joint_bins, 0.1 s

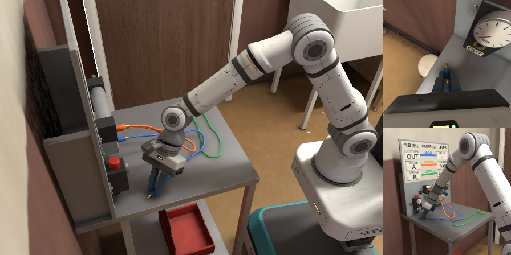R joints 3 29 101 39 35 -76, 672 48 17, 36 34 -87, 69 -73 0, 14. Torso joints 336. Camera 696 663 840, -15 -71 -69, -98 19 1

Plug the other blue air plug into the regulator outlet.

128 126 128 126 128 132 1 128
